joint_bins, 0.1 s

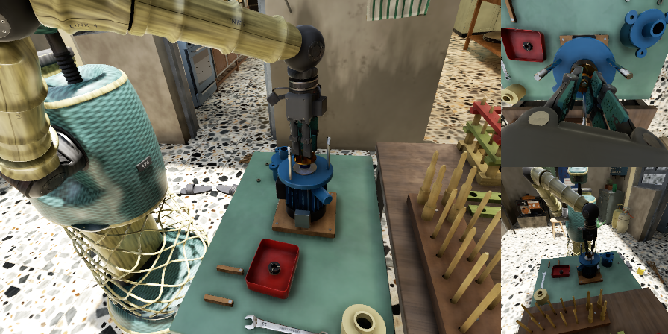R joints 138 9 49 93 -39 -67 62, 715 81 233, 0 0 -100, 13 99 0, 18. Torso joints 446. Camera 891 -493 597, -42 71 -57, 89 43 -13

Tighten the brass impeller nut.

123 132 135 128 121 124 92 41 128
